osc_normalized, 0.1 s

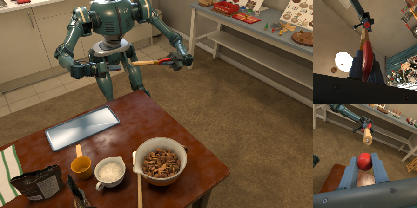R 571 -188 272, -13 95 -29, 80 28 54, 26. L 532 105 202, 14 -95 28, 86 -3 -50, 10. Base. Camera 1598 -510 922, -67 36 -65, 48 88 -1

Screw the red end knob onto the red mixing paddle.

[0.000, 0.000, 0.000, 0.000, 0.000, 0.000, 0.98, 0.000, 0.000, 0.000, 0.000, 0.000, 0.000, 1.00, -0.014, 0.111, -0.016]
